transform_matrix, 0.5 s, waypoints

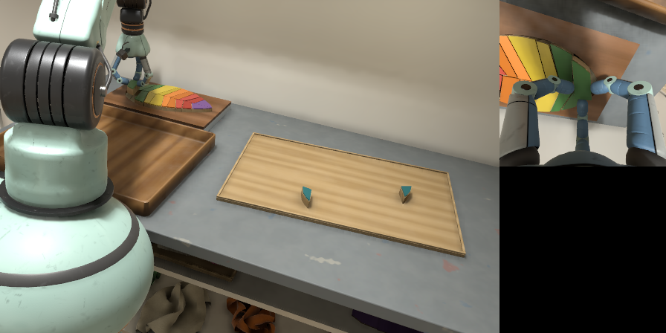R 583 266 65, 0 0 -100, 26 97 0, 26, tips 0 -23 132, 19 11 133, -17 9 132. Base. Camera -535 -459 600, 82 25 -51, 35 -93 10
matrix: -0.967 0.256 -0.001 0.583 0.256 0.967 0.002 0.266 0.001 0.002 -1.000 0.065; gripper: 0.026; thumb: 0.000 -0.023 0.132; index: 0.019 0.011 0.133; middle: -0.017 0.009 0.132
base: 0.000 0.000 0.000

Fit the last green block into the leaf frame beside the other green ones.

matrix: -0.952 0.306 0.005 0.588 0.306 0.952 0.007 0.263 -0.003 0.009 -1.000 0.049; gripper: 0.012; thumb: 0.000 -0.019 0.130; index: 0.014 0.005 0.129; middle: -0.015 0.007 0.131
